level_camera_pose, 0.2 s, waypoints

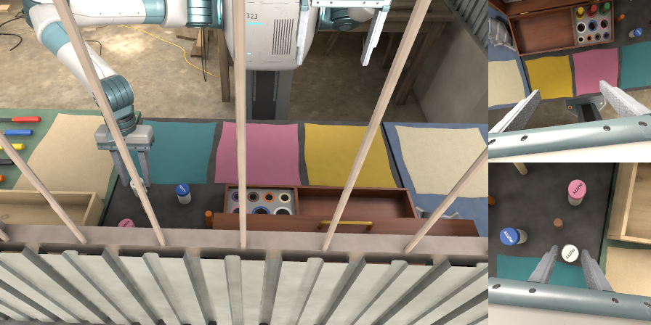R -296 729 541, -1 98 -21, -100 0 4, 50. L 185 409 629, 0 100 0, -100 0 3, 128. Base. Camera 784, -1 77 64, 100 1 0
R426682385499598479400500504050 L546602407500600500400500503128 B500500500

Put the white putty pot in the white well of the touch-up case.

R426682385499598479400500503045 B501500500
